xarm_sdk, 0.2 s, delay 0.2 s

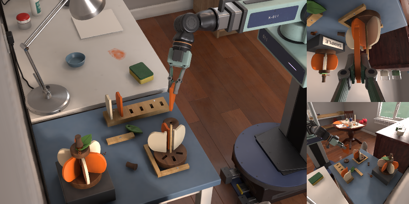R 658 176 180, 43 58 -69, -80 60 0, 7. Base. Camera 1128 1289 1217, -25 -70 -67, -94 34 -1
arm.set_servo_cartesian([657.7, 175.9, 180.1, -179.9, 46.6, -126.4])
arm.set_gripper_position(60)
base.move(0.0, 0.0, 0.0)

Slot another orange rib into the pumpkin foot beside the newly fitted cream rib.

arm.set_servo_cartesian([654.4, 257.4, 201.9, -179.9, 46.9, -148.0])
arm.set_gripper_position(0)
base.move(-0.1, 0.0, 0.0)
